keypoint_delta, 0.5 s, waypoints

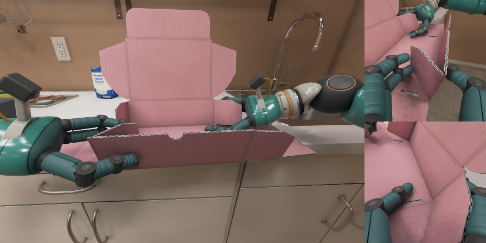R 76 138 323, -88 36 32, 20 -32 92, 51, tips 0 -29 144, 12 40 147, -12 39 146. L -90 124 184, 89 28 36, 34 10 -93, 47, tips 0 34 146, 12 -34 147, -12 -27 147. Base. Head -3 24. Camera 1071, 0 40 92, 100 0 0

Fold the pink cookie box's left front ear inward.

R500511500502507495502503504t500494502i500496500m500500500 L500501502485495542517504454t500463487i500530491m500526490 B500500500
